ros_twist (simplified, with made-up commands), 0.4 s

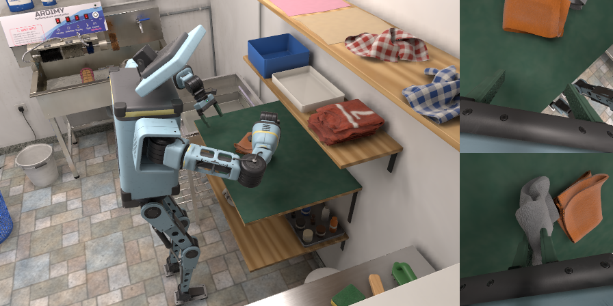R 489 -79 986, 8 31 -95, -41 88 25, 14. L 320 211 997, 34 -41 -85, -77 -64 0, 101. Base. Camera -31 -1358 2092, 20 75 -64, 95 -30 -5

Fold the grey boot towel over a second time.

right_twist: {linear: {x: -0.041, y: 0.065, z: 0.075}, angular: {x: -0.20, y: 0.01, z: -0.37}}
right_gripper: {position: 0.009}
left_twist: {linear: {x: 0.000, y: 0.000, z: 0.000}, angular: {x: 0.00, y: 0.00, z: 0.00}}
left_gripper: {position: 0.101}
cmd_vel: {linear: {x: 0.000, y: 0.000}, angular: {z: 0.000}}
